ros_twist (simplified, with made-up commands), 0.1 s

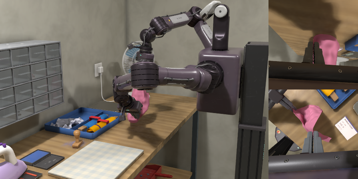R 446 -20 1085, 11 12 -99, 76 -65 0, 2. L 429 92 902, -7 -70 -71, 100 -4 -6, 2. Base. Camera -156 1450 1405, 39 -89 -24, -92 -40 -1

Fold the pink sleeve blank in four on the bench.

right_twist: {linear: {x: 0.013, y: 0.004, z: -0.008}, angular: {x: 0.09, y: 0.20, z: 0.01}}
right_gripper: {position: 0.000}
left_twist: {linear: {x: -0.089, y: 0.053, z: 0.014}, angular: {x: 0.28, y: -0.03, z: 0.08}}
left_gripper: {position: 0.003}
cmd_vel: {linear: {x: 0.000, y: 0.000}, angular: {z: 0.00}}
